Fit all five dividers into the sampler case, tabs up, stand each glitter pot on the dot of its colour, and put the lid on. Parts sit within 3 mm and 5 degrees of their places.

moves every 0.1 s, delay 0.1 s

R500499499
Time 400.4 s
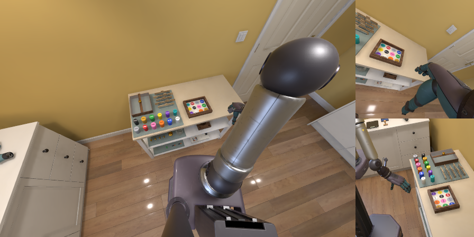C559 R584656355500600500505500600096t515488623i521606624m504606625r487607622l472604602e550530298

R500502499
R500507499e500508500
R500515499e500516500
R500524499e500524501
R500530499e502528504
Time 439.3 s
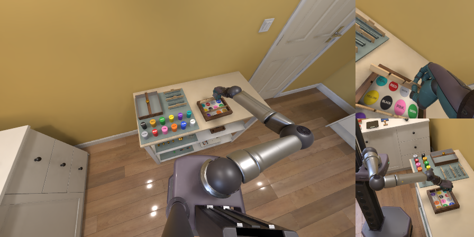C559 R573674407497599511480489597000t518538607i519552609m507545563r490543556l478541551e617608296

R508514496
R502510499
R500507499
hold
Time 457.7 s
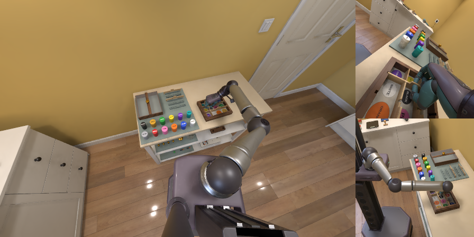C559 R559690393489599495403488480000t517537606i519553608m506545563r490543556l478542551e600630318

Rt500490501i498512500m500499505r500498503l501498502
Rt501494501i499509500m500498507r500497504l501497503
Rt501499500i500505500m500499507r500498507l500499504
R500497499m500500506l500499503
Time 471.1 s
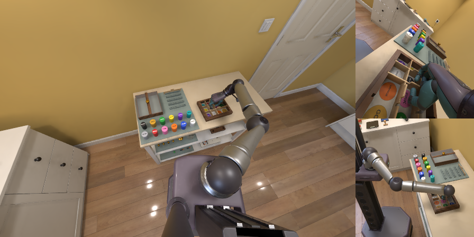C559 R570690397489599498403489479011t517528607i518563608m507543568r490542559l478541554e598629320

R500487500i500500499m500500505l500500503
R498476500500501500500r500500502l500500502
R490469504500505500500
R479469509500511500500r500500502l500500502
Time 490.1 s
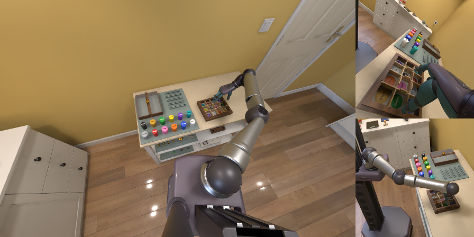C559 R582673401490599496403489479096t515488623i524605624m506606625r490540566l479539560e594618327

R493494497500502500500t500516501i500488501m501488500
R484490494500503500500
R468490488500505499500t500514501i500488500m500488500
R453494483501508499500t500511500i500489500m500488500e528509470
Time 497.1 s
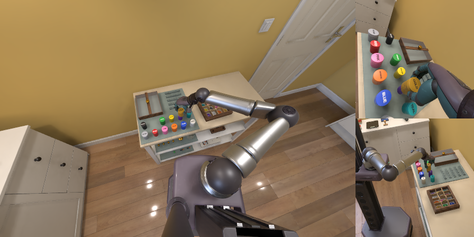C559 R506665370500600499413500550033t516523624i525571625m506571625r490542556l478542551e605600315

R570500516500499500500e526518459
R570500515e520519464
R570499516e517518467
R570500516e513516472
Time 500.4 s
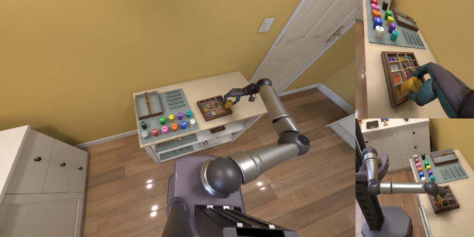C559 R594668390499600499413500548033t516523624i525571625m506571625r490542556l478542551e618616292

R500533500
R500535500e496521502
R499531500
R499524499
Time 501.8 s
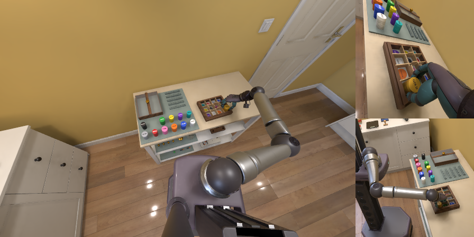C559 R594684390499600499412500548039t515519624i525574626m507573625r490543556l478542551e616625293

Rt500496500i499503500m499503500r500499504l501498505
Rt500501500i500498500m499498500r500497504
R499492499r500498504l500500502
R499481499t500502500m500499500r500499505l500500502
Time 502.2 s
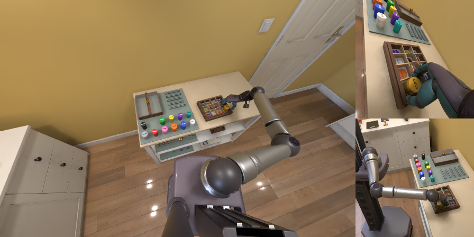C559 R594684390499600499413500548052t515513624i524580626m506580625r490541561l479539555e616625293

R493469497t500498500i500503500m500503500
R483463492l500500502e506482491
R467467486e506486488
R451480479m500501500l500500502e507490482
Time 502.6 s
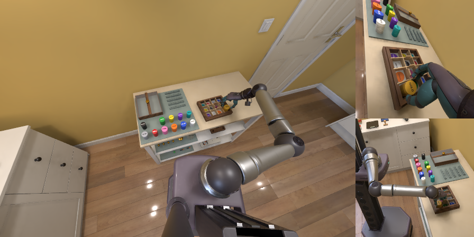C559 R592676390499600499413500548053t515513624i524581626m506581625r490540565l478539557e618620292

R440490475e506494483
R435498472500500500500e505495486
R434499471e504493489
R433499471501501500500e502491495
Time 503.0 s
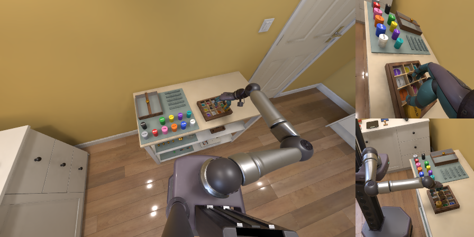C559 R575671383500600499413500549054t515512624i524581626m506582625r490540566l478539559e620617287

R433499471l501500500e501492498
R433499471e500490503
R433499472e498488510
R433499472
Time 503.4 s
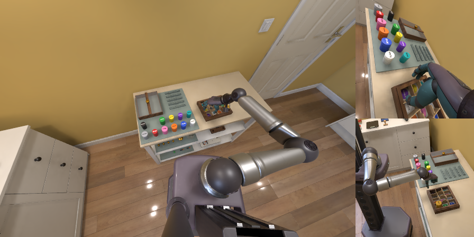C559 R552671374500600500413500549054t515512624i524581626m506582625r490540566l479539559e620614286

R433499472500501500500e493484523
R434499471e490484527
R434499471e486483533
R434500471e484484537
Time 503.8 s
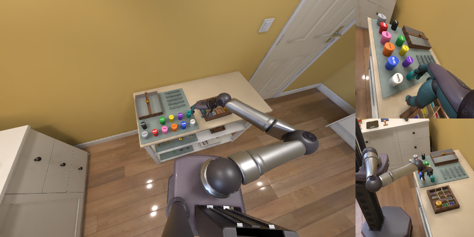C559 R530671365501600500413500550054t515512624i524581626m506582625r490540566l479539559e618608293

R433499471e477486544
R433499471500501501500e473492547
R437500473e470499547
R444502475e471505543
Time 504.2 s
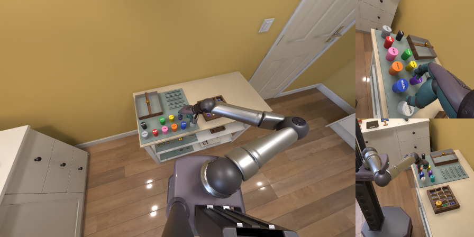C559 R508671355501600500414501550054t515512624i524581626m506582625r490540566l479539559e611603307

R458506481e474511534
R474510488
R488512494
R496510497
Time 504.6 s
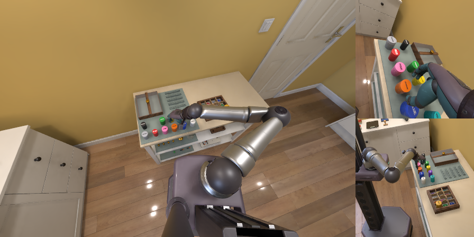C559 R492672349500600500414500551054t515512624i524581626m506582625r490540566l479539559e603605319

R499507499
R500504499501500500500
hold
hold
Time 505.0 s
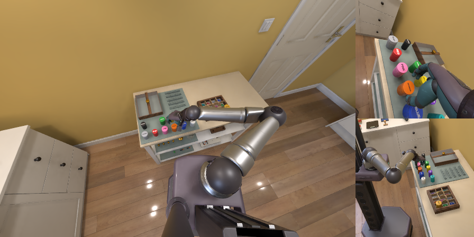C559 R491675348500600500414500551054t515512624i524581626m506582625r490540566l479539559e602608320

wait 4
R501500500
hold
hold
R501499499
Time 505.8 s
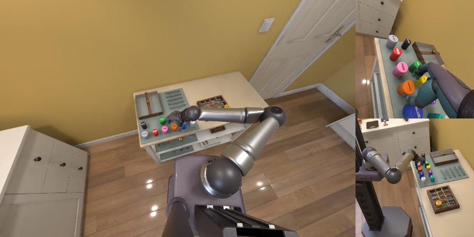C559 R491676349500600501414500551054t515512624i524581626m506582625r490540566l479539559e602608320

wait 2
R500506498
R500512497499501500500t500506500i500495500m500495500
R500516497
R500515498i500495500m500495500
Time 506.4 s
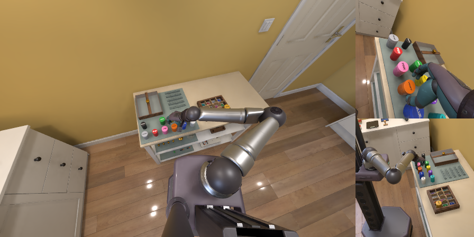C559 R492677348500600500414500551052t515513624i524580626m506580625r490540566l479539559e602609320

R500511499t500504500i500494500m500495500
Ri500494499m500495500
R500501499t500503500i500494499m500495500
Rt500503500i500495500m500495500
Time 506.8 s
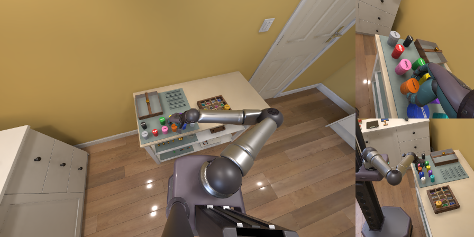C559 R492682348500600500414500552039t515519624i524573625m506573625r490540566l479539559e602612320

Rt500499500i499500500m500499500
Rt501516497i499494499m500494498r500500499l500500499
Rt503532491i498486496m499487495r500500497l500500497
Rt504542484i498480494m499481492
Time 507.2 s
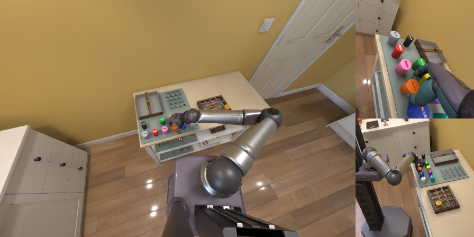C559 R492682348500600500414500552036t515520624i524571625m506571625r490540566l479539559e602611320

R500493499i497479493r500500497l501500497
R500481499t504541483i497477492m500478491r500500497
R502466500l501501498e503477496
R504451501r500500497l500500498e504467493
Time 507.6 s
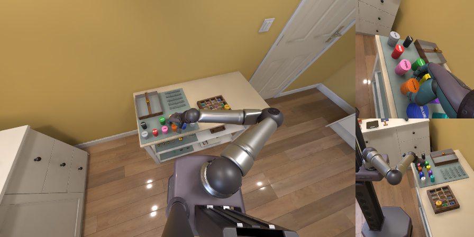C559 R492680348500600500414500552033t516523624i524571625m506571625r490540562l479539555e602610320

R516450506e512466482
R534462514500499500500i497477493r500501497l500500498e524475467
R552478521e531490455
R563490526e531503451
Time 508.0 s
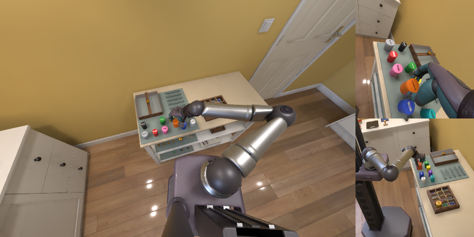C559 R496665350500600500414500552033t516522624i524570625m507570625r491540559l479540553e606600315

R566496527500499500500r499501499l500501499e528510452
R567499528e524517456
R567499528500499500500e518519461
R567499528500499500500r500501499l500501499e515519466
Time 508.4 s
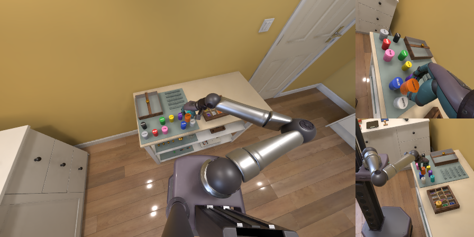C559 R517663359500600500414500551033t516522624i524570625m507570625r490542557l479541552e616602299

R567500528e511519473
R567499528500499500500e507515480
R567501528e505516484
R567500528500499499500e502513492
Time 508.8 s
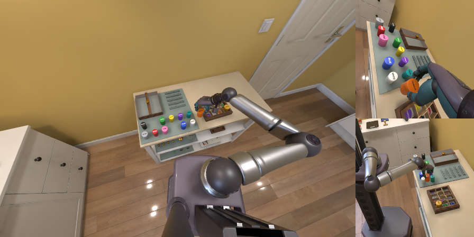C559 R540663369500600500413500550033t516522624i524570625m507570625r490542556l478542551e620609288

R566499528e501510496
R567499527500499499500e499509502
R564499526500499500500
R558499524
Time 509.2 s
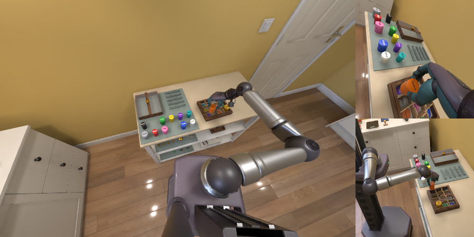C559 R563663378500600499413500549033t516522624i524570625m507570625r490542556l478542551e620613286

R545502519
R530504513
R516506507
R507506502
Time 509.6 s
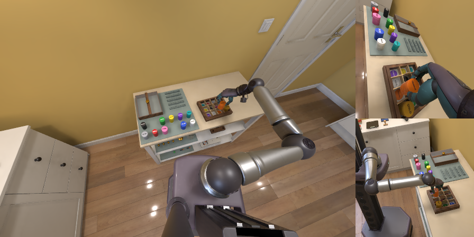C559 R579664385499600499413500548033t516522624i524570625m507570625r490542556l478542551e619614288

R502505500500500499500
hold
Re499505502
R499500499
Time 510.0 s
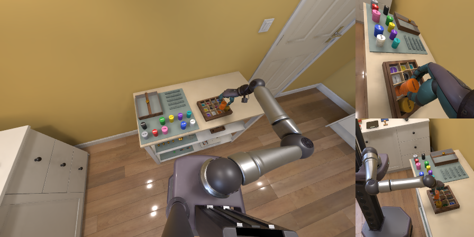C559 R582666386500600499412500548033t516522624i524570625m507570625r490542556l478542551e619615289

hold
hold
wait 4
R498499499
hold
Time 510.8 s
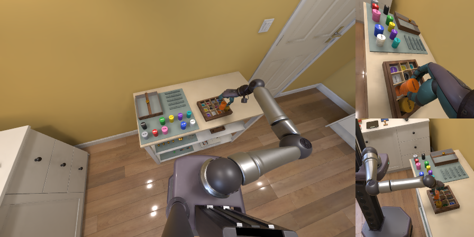C559 R582666386500600499412501548033t516522624i524570625m507570625r490542556l478542551e619617289

hold
hold
R498510499499500500500
R498522500498500500500
R498533500
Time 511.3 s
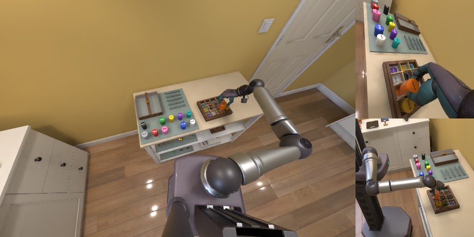C559 R581667386500600499412501548033t516522624i524570625m507570625r490542556l478542551e619617289

R499536500
R499531499e497519502
R499524499e498515499
R499514499
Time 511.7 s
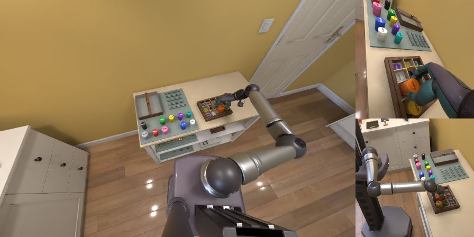C559 R581678386500600497412502548033t516522624i524570625m507570625r490542556l478542551e618621290

hold
hold
hold
hold
hold
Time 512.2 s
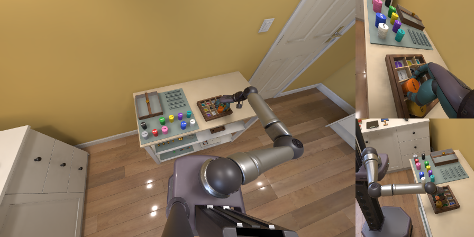C559 R581681386500600497412501548033t516522624i524570625m507570625r490542556l478542551e618623290

Rt501522494i499488497m499489497
Rt500501500i500499500m500499500
Rt500498500i500502500m500502500
Rt500497500i499505500m500504500
Rt500493500i499509500m500509500r500499502l500499501
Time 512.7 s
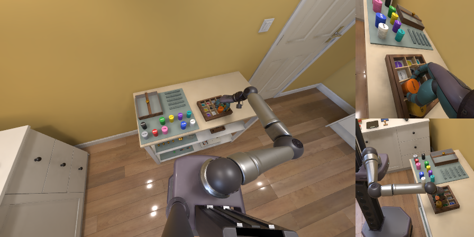C559 R581681386500600497412501548037t515519624i524572625m506572625r490542556l478542551e618623290

R499500499m500510500r500497503l501497503
Rt500497500i500503500m500509500r500499506l501498505
Rt500501500m500503500r500499504
R499493499t500498500i500503500m500501500r500500503l500500502
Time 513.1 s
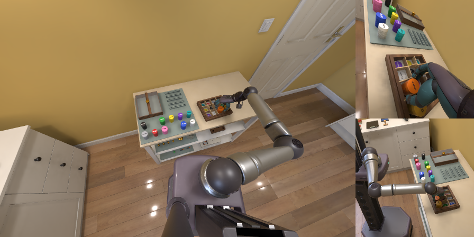C559 R581682386500600497412501548052t515513624i524579626m506582625r490540561l479539555e618624290

R499481499r500500502l500500502
R491471497t500498500r500500502
R475469494r500500502l500500502e503484498
R457476490r500500502e502489498
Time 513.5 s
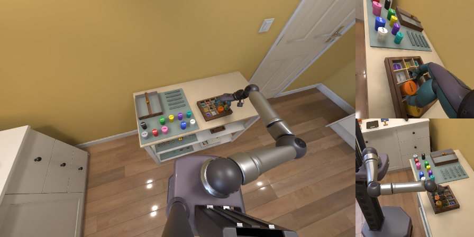C559 R580676386500600497412501548055t515512625i524582626m506582625r490540564l478539557e618621290

R442485487r500500502l500500502e500493502
R433493485501501500500
R429498484l501500501
R429499483e496492513
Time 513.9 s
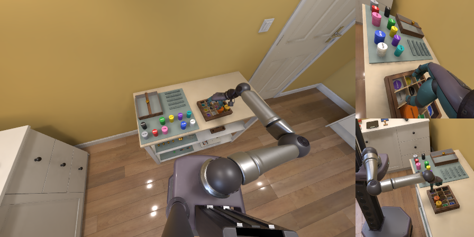C559 R561671382501600498413502549055t515512624i524582626m506582625r490540566l478539559e618617291

R429499483
R429499483
R429499484501501501500
R429500483e485488532
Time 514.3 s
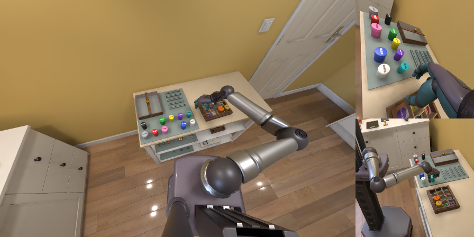C559 R537671377501600498413502549055t515512624i524582626m506582625r490540566l479539560e617613296

R429499483e481490536
R429499483e477489539
R429498484e471487543
R429500484501501500500e468489544
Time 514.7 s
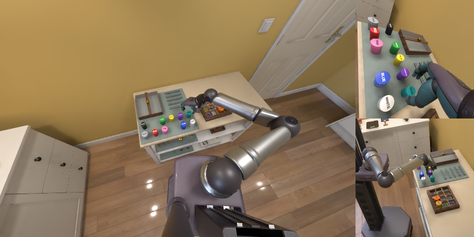C559 R513671372500600499413501550055t515512624i524582626m506582625r490540566l479539560e611608308

R429500483e463491545
R430499483e457493545
R430499483501501501500e452497544
R434501484e452501540
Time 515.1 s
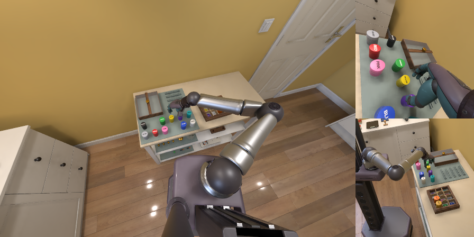C559 R490671367500600499414501551055t515512624i524582626m506582625r490540566l479539560e599604323

R440502486e453504535
R454506489e463507526
R472511493
R487512496
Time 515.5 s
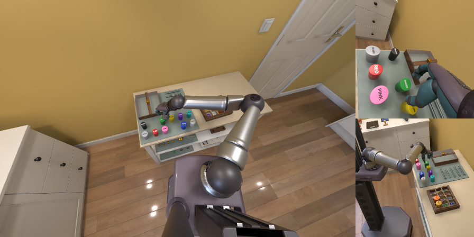C559 R471672363500600500414500551055t515512624i524582626m506582625r490540566l479539560e584605336

R497510498
R500506499
R501503499
R501502499
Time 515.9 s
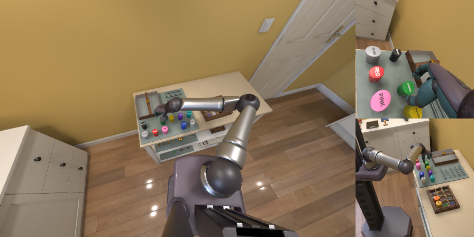C559 R469676363500600500414500551055t515512624i524582626m506582625r490540566l479539560e580607338

hold
R500500499
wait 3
R501499499
R502499499
hold
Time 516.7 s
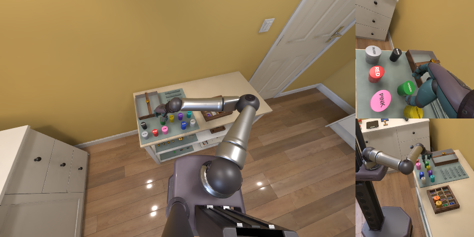C559 R469676363500600500414500551055t515512624i524582626m506582625r490540566l479539560e580608338

hold
hold
R502506498
R502512498500500499500t500505500i500495500m500495500
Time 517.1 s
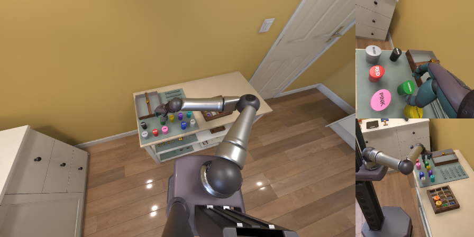C559 R469676363500600500414500551055t515512624i524582626m506582625r490540566l479539560e581608338

R502516498
R501515498t500505500i500495500m500495500
R501510498t500504500i500495500m500495500
Rt500504500i500495500m500495500
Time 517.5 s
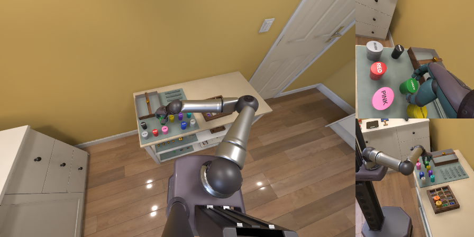C559 R470681362501600500414501551045t515517625i524576626m506577625r490540566l479539560e580610338

Rt500504500i500495500m500495500
Rt500504500i500494500m500495500
Rt499500500i500499500m500495500
Rt501515497i499493498m500494498r500500499l500500499
Rt503532490i498485496m499488495r500500497l500500497
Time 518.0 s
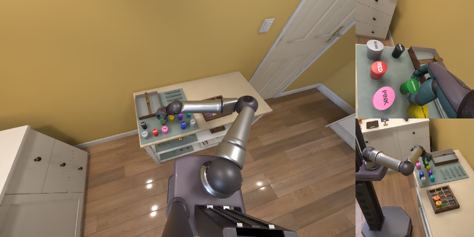C559 R470682362501600500414501551037t515519625i524571626m506571625r490540566l479539560e580610338

Rt505544482i498479493m499482492
R500493499r500500497l501500497e502502499
R500482499i497477493m500480492r500500497e502494500
R501467500r500500497l501501498
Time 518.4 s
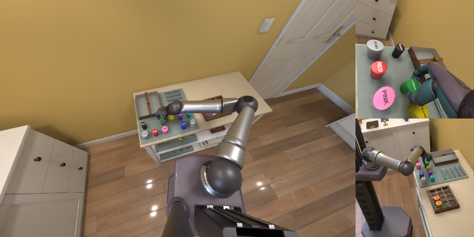C559 R470682362501600500414501551033t516523624i524570625m506570625r490540563l479539556e580611338

R503454500r500500497l500500498
R514451504e514471490
R532461509r500501497l500500498e528478480
R550475516e539489471
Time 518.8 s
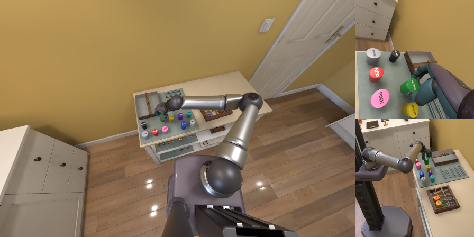C559 R471669363501600500414500551033t516523624i524571625m506570625r490540559l479539554e582603336

R561488520e545500465
R565494521r499501499l500501499e545506462
R566498521e542511461
R566499521e538513461
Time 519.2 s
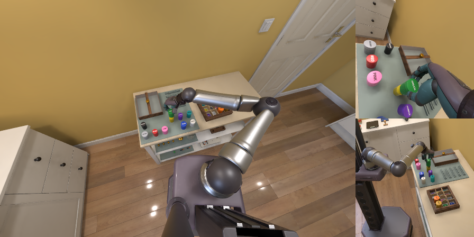C559 R489663369500600500414500551032t516523624i524570625m506570625r490541557l479540552e596601326

R567500521500499500500r500501499l500501499e533514462
R567500522
R567499522e524516467
R566499522
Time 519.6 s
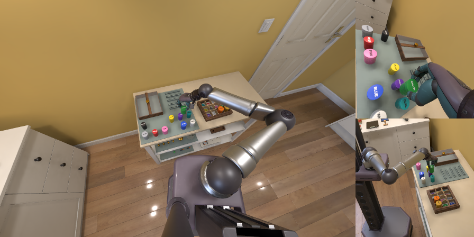C559 R511663376500600500414500551032t516523624i524570625m506570625r490542556l478541551e608606313

R566499522
R566500521500499500500e513513477
R566499521e510514481
R566499521e507516485
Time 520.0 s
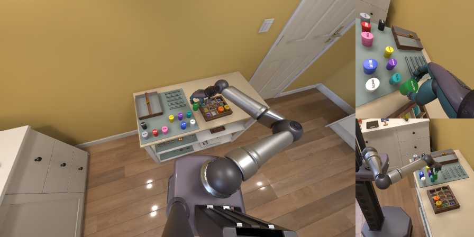C559 R533663384500600500414500550032t516523624i524570625m506570625r490542556l478541551e613610303

R566499522e504510491
R566499522e502509494
R566500521e500507499
R566499521500499500500e498506503
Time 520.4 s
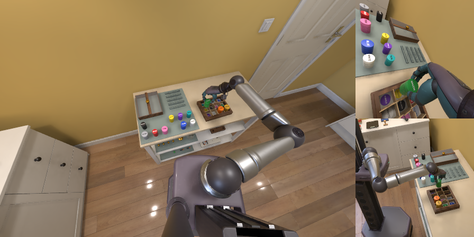C559 R555663391500600500413500550032t516523624i524570625m506570625r490542556l478541551e615614299

R566500521e496503508
R562499520e494501513
R554499518e493499514
R542501513e493500514
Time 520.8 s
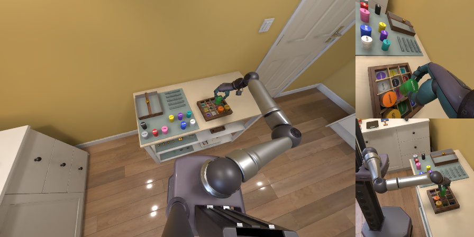C559 R578663399499600500413499549032t516523624i524570625m506570625r490542556l478541551e614616301

R527504508
R514506504
R506507502
R502505500
